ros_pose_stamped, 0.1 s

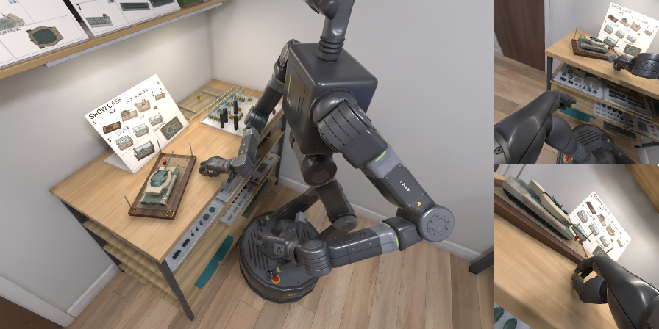R 373 -82 3, 26 -31 -91, 79 -48 39, 8, tips 20 62 114, 22 87 126, 2 83 127, -10 41 66, -21 39 59. L 153 259 54, -21 -73 -66, -97 9 21, 96, tips 15 12 123, 21 -106 124, 4 -106 125, -13 -107 122, -28 -104 102. Base. Camera 304 679 804, -9 -71 -70, -99 12 1
right_pose: {position: {x: 0.3727, y: -0.0816, z: 0.0033}, orientation: {x: 0.858, y: 0.469, z: 0.041, w: 0.204}}
right_gripper: {position: 0.0084}
right_thumb: {thumb_x: 0.0201, thumb_y: 0.0617, thumb_z: 0.1143}
right_index: {index_x: 0.0222, index_y: 0.0868, index_z: 0.1262}
right_middle: {middle_x: 0.0025, middle_y: 0.0834, middle_z: 0.1275}
right_ring: {ring_x: -0.0102, ring_y: 0.0407, ring_z: 0.0663}
right_little: {little_x: -0.0212, little_y: 0.0394, little_z: 0.0592}
left_pose: {position: {x: 0.1528, y: 0.2591, z: 0.0542}, orientation: {x: 0.644, y: -0.643, z: 0.200, w: 0.363}}
left_gripper: {position: 0.0960}
left_thumb: {thumb_x: 0.0151, thumb_y: 0.0120, thumb_z: 0.1231}
left_index: {index_x: 0.0211, index_y: -0.1057, index_z: 0.1242}
left_middle: {middle_x: 0.0040, middle_y: -0.1062, middle_z: 0.1253}
left_ring: {ring_x: -0.0125, ring_y: -0.1069, ring_z: 0.1215}
left_little: {little_x: -0.0281, little_y: -0.1044, little_z: 0.1022}
base: {forward: 0.0000, left: 0.0000, turn_left: 0.000}

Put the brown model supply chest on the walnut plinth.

right_pose: {position: {x: 0.3726, y: -0.0817, z: 0.0035}, orientation: {x: 0.858, y: 0.469, z: 0.041, w: 0.204}}
right_gripper: {position: 0.0000}
right_thumb: {thumb_x: 0.0207, thumb_y: 0.0723, thumb_z: 0.1066}
right_index: {index_x: 0.0224, index_y: 0.0810, index_z: 0.1263}
right_middle: {middle_x: 0.0025, middle_y: 0.0759, middle_z: 0.1263}
right_little: {little_x: -0.0208, little_y: 0.0394, little_z: 0.0592}
left_pose: {position: {x: 0.1528, y: 0.2591, z: 0.0542}, orientation: {x: 0.644, y: -0.643, z: 0.199, w: 0.363}}
base: {forward: -0.0002, left: -0.0001, turn_left: 0.000}
